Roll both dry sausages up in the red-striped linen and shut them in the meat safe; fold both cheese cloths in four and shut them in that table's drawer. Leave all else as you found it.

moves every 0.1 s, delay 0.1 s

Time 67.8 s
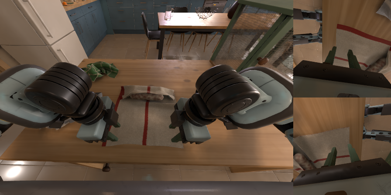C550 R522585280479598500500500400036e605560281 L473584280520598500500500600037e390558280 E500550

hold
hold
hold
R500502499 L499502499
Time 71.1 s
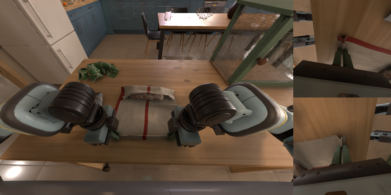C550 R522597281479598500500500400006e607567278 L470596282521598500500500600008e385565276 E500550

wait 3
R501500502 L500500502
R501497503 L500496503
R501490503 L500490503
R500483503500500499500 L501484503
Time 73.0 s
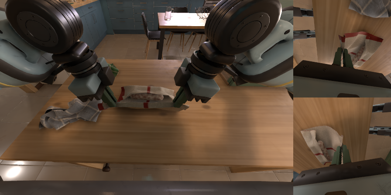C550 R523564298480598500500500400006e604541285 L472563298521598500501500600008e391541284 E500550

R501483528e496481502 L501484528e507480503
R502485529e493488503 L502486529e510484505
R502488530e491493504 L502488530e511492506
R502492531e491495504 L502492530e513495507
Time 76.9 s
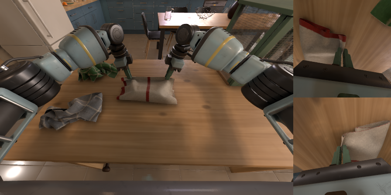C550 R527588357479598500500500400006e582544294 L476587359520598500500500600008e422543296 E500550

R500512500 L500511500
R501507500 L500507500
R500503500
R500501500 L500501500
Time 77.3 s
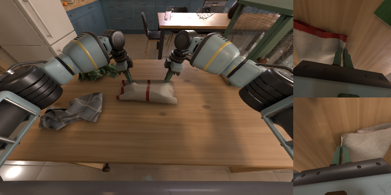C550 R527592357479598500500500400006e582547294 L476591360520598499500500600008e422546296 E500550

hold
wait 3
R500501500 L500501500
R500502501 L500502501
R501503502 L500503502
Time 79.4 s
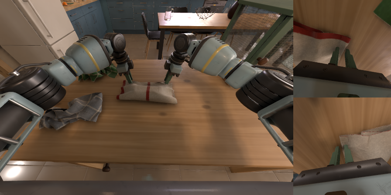C550 R528595359479598500499500400020e580548294 L476594361520598500500500600020e424547296 E500550

hold
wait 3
R499499501501499500500 L500500501
R499499503 L500500502
R500500506502500500500 L500500504501500499500
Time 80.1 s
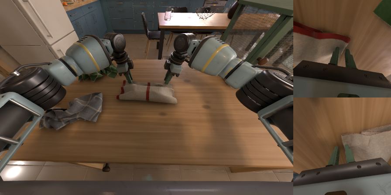C550 R528595359479598501500501400019e580548294 L476594362520598500500500600020e424547296 E500550

R500500509503500500500 L500500506503500499500
R500498510503500500500 L499499508503500500500
R500496510504500500503 L499497508503500500503
R501493510505500500500 L499493508504500500500
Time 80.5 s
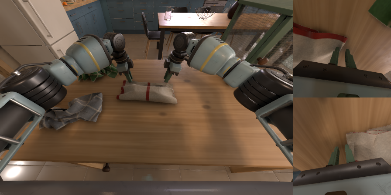C550 R528594363479598504500504400020e579548295 L476594364521598504500496600020e425547296 E500550

R502489508505500500506 L498489506505500500506
R503483505505500500500 L496484503506500500500
R504479501505500500507 L495480500506500500506
R506477497505500500500 L493477496505500500500
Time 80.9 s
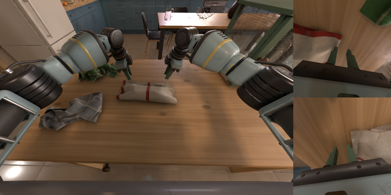C550 R528589366479597512500512401035e580546294 L475588366521597511500488599035e422545296 E500550

R508477492504500500510 L492477492504500500511
R510477486503500500500e523490494 L490477487e477490494
R510477481502500500511e525489492 L488477482501500500511e475490493
R512478477 L486477477e473492491
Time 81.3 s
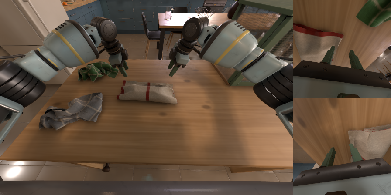C550 R532579362479596517500518402052e588542292 L471578362521596516500483599053e414542294 E500550

R512479476499500500509 L486479476500500500509e473492490
R511481478 L488481478
R509485482 L490485482
R507489487 L493488488
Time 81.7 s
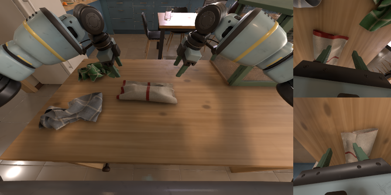C550 R537570352479596518500518402066e598539288 L465569352521596517500482598066e402538290 E500550

R504494492 L495493492
R502497496
hold
L500500500
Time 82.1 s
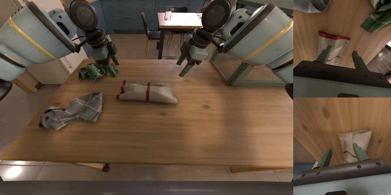C550 R538567349479596517500518402066e601538287 L463566349521596517500483598066e399537289 E500550

hold
hold
R501499500501501501500 L498500499500499500500
R502498499501503502500 L495500498499498500500
R505497497502507503500 L491500496499497499500
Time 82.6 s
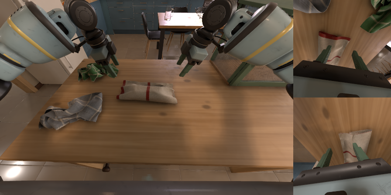C550 R539567349479596518499518402066e602538286 L463566349521596517499483599066e399537288 E500550

R506496495502510504500 L487500494499496499500
R508494494503512505500 L483499492499494500500
R510493494504514506500 L481499491498493500500
R511493493504514507500 L481499490498493499500
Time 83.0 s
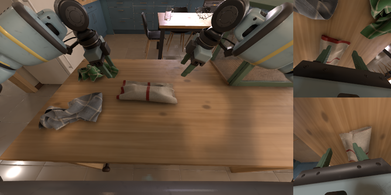C550 R542565347476594526482522404066e607539283 L457566346520596517492485598066e394537286 E500550

R511493493503514507500 L480500490498493499500
R511493494503515507500 L479500491498493500500
R510493494504515507500e518499485 L480499491498493500500
R511494493504515507500 L481499490498493499500
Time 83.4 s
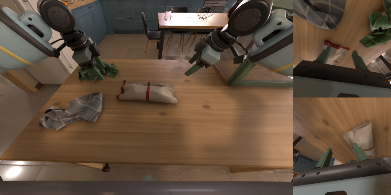C550 R546562344473589537459524412066e615540277 L448566342519597516481487597066e387538282 E500550

R512493493503515506497 L480499490498493499500
R511492494503514506500 L479499491498493500500e485497487
R511493494504514507500 L479499491498493500500
R512493493504515507500 L480499491498493499500
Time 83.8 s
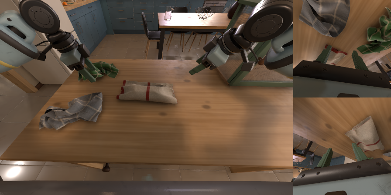C550 R551559341474584548438524425063e622540271 L439566338519597516471490595066e381538276 E500550

R512493493503515507500 L481499490498493499500
R512493494503515506500 L480499491498493500500
R512493494504515506500 L480500491498493500500
R512493493504515507500 L480500491498493500500
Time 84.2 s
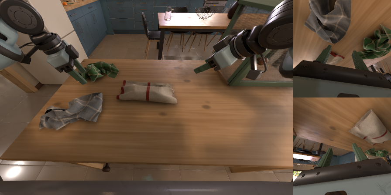C550 R556556338478579558421520442063e627541266 L431566334518597515461493592066e375538271 E500550

R512493493504514507500 L480499490498493499500
R512493493503514506500 L480499490498493499500
R512493493503515506500 L480499490498493500500
R512493493504515507500 L480499491498493500500
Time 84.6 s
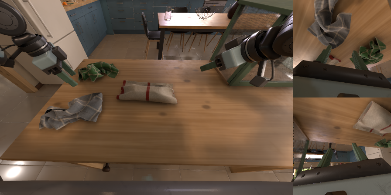C550 R562553335484573566409515462063e630541260 L422565330517597514451496587066e370539265 E500550

R513493493504515507500 L480499491498493499500
R513493493504515506500 L479500490498493499500
R512493493504514506500 L480500491498493500500
R511494494503513506500 L483499492499494500500
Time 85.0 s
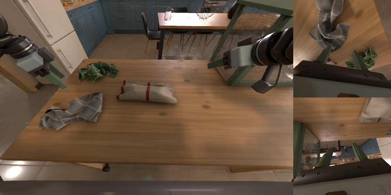C550 R567550332493567574401507484063e633541256 L413565326517598513442499582066e365539259 E500550

R510495495502511505500 L486499493499495500500
R506496496502507503500 L490499495499496500500e495496491
R504498497501505502500 L493500497499497500500
hold
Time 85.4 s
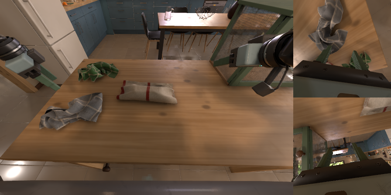C550 R571548330499564577400500498063e634541254 L408565323516598513437500577066e363539254 E500550

hold
hold
hold
B500497500
B499492500
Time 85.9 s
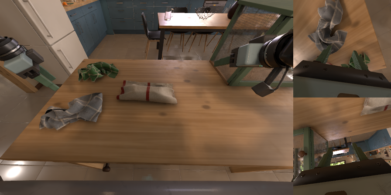C550 R571548330500564577400500500063e634541254 L407565323516598513436500577066e362538253 E500550

B498486500
B497481500
B497476501
B496472501
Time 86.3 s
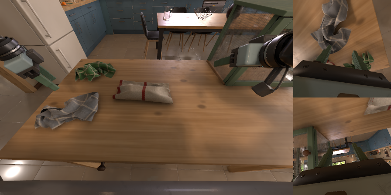C550 R571548330500564577400500500063e633541254 L407565323516598513436500577066e361538254 E500550

B496468501
B495466500
R501500500 B495464500
B495464501
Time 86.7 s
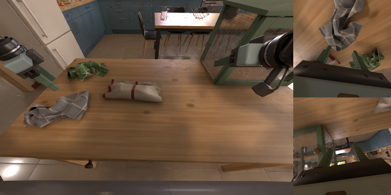C550 R571548330500564577400500500063e632541255 L407565323516598513436500577066e360538254 E500550

B495464501
B495466501
B495468500
B496471501
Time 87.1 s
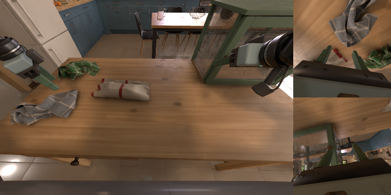C550 R571548330500564577400500500063e632541254 L407565323516598513436500577066e360538254 E500550

B497475501
B497479500
B498484500
B499490500
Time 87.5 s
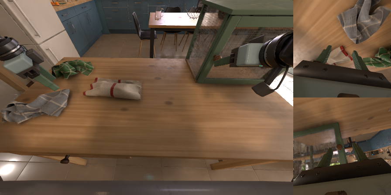C550 R571548330500564577400500500063e633541254 L407565323516598513436500577066e361538253 E500550

hold
hold
hold
hold
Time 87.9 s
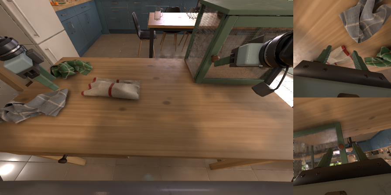C550 R571548330500564577400500500063e635541254 L407565323516598513436500577066e362538253 E500550

hold
hold
hold
E498500
E483490
